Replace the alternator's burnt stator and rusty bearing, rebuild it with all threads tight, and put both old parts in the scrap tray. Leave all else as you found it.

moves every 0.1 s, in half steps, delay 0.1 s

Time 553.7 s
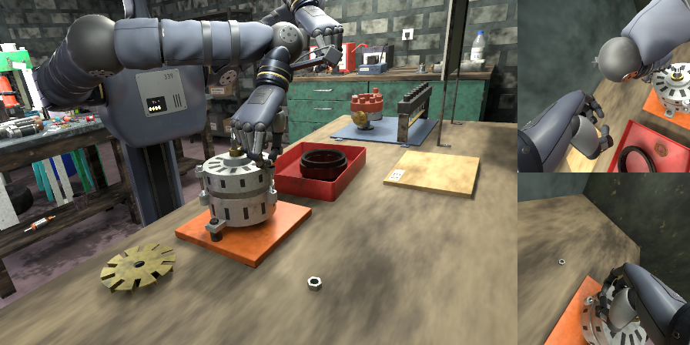C522 R499550383500600500445500417001t518535606i520556609m507545564r490543556l478541552e434495393 L528518427501600500461501592006t518468606i518438608m507456574r490460566l479461560e541476528

R501500504t500506498i500492496
Rt500501500i500499500
R501500502499478498500t500498500i501501500e485482493
R502502499499436498500t500497500i501503499e456458478
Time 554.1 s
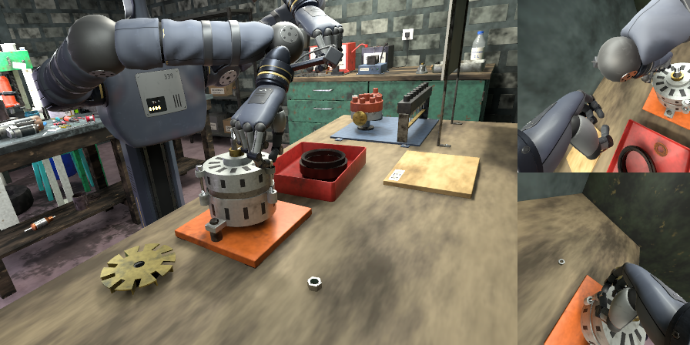C522 R499550383500600501446500416001t518535606i519557609m507545564r490543556l478541552e435495393 L528518427500600500460501592006t518468606i518438608m507456574r490460566l479461560e541476528

R499502498499404498500t500496500i500503499
R497500499500392500500t500498500
R499500496500392500500t499500500
R501498496499392498500t500501500
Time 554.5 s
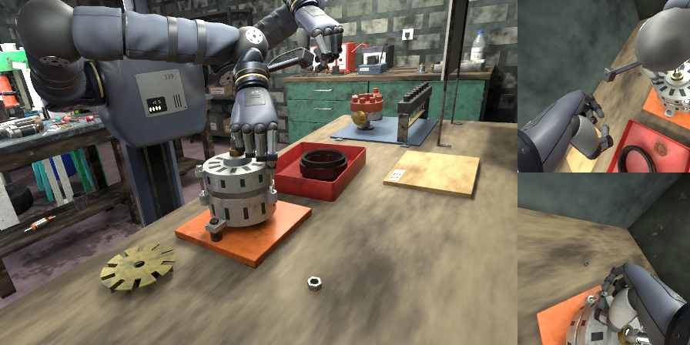C522 R499550383500600501514501401006t518532606i520561608m507545564r490543556l478541552e422489385 L528517428500600499460501592006t518468606i518438608m507456574r490460566l479461560e540476528

R501498497499392498500i499502500m500499503r500498502l500499502
R501500497500392500500m500499507r500499504l500499504
R501500497500396500500m500499507r500499503l500499503e432528471
R501500497501406497500i499500499m499500506r500499506l501498503
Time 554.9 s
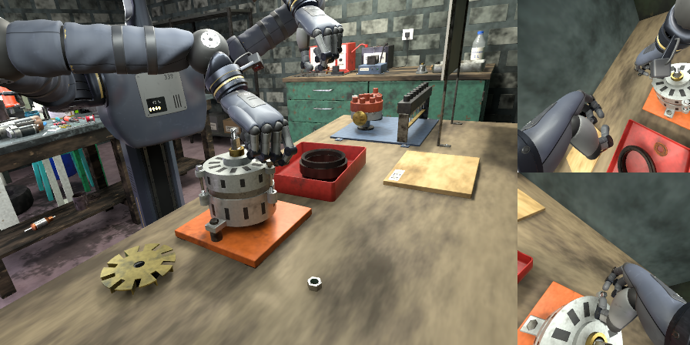C522 R499550383499600500582501442006t518533606i519562608m507544569r490541559l478540554e404493375 L528517428500600499460501592006t518468606i518438608m507456574r490460566l479461560e540476528

R503498497501416497500m499500504l501498503
R503500497500418500500r500499505l501499503
R503500497500420500500r500500502
R504500499500418500500r500500502l500500501e525568497
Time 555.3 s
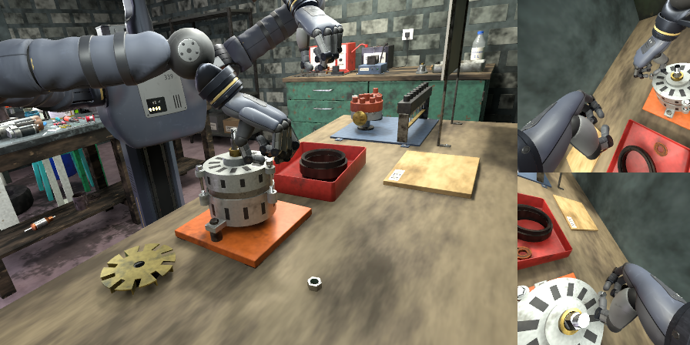C522 R500550382500600500600500503006t518532606i518562608m506543574r490540565l479538558e397501372 L528517428500600499460501592006t518468606i518438608m507456574r490460566l479461560e540476528

R503500501500410500500l500501501e544586505
R500504500500404500500
R502504499500398500500m500500501
R503498503499398498500
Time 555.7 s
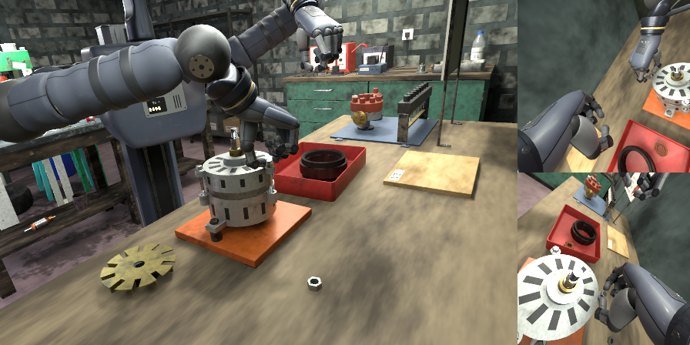C522 R500550382500600500576500566006t518532606i518562608m506543574r490540566l479539559e406515373 L528518427501600500460501592006t518468606i518438608m507456574r490460566l479461560e540476528

R502498506499432498500
R501498502498474501500
hold
hold
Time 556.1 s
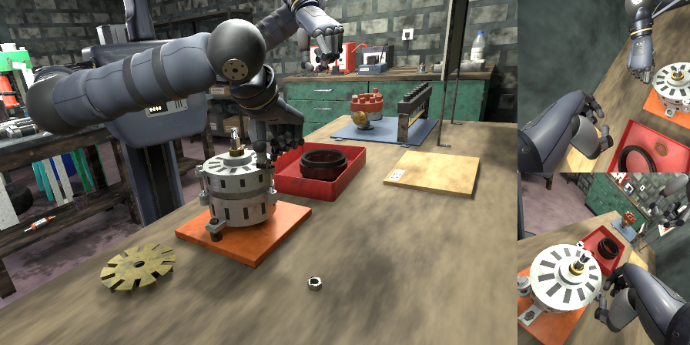C522 R501550383500600500543499590006t518532606i518562608m506543574r490540566l479539559e419516379 L528518428500600499460501592006t518468606i518438608m507456574r490460566l479461560e540476528

R500502500500500500500
hold
R500500500t500504500i501495500
hold
